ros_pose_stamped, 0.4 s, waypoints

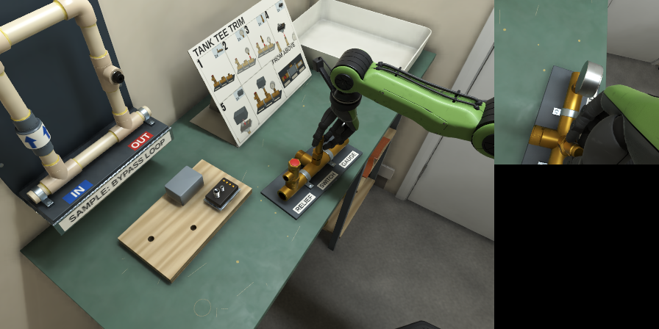R 593 -214 121, 33 44 -84, -44 -71 -54, 17, tips 15 31 124, 24 62 125, 5 64 124, -10 43 56. Base. Camera 446 409 773, 32 -56 -77, -88 -48 -1
pose: {position: {x: 0.5930, y: -0.2137, z: 0.1212}, orientation: {x: -0.920, y: 0.268, z: -0.101, w: 0.267}}
gripper: {position: 0.0165}
thumb: {thumb_x: 0.0152, thumb_y: 0.0314, thumb_z: 0.1238}
index: {index_x: 0.0239, index_y: 0.0616, index_z: 0.1249}
middle: {middle_x: 0.0054, middle_y: 0.0642, middle_z: 0.1243}
ring: {ring_x: -0.0099, ring_y: 0.0427, ring_z: 0.0559}
base: {forward: 0.0000, left: 0.0000, turn_left: 0.000}

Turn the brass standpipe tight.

pose: {position: {x: 0.5934, y: -0.2129, z: 0.1220}, orientation: {x: -0.824, y: 0.479, z: -0.174, w: 0.248}}
gripper: {position: 0.0160}
thumb: {thumb_x: 0.0150, thumb_y: 0.0306, thumb_z: 0.1239}
index: {index_x: 0.0238, index_y: 0.0630, index_z: 0.1248}
middle: {middle_x: 0.0053, middle_y: 0.0652, middle_z: 0.1246}
ring: {ring_x: -0.0099, ring_y: 0.0427, ring_z: 0.0558}
base: {forward: 0.0000, left: 0.0000, turn_left: -0.001}
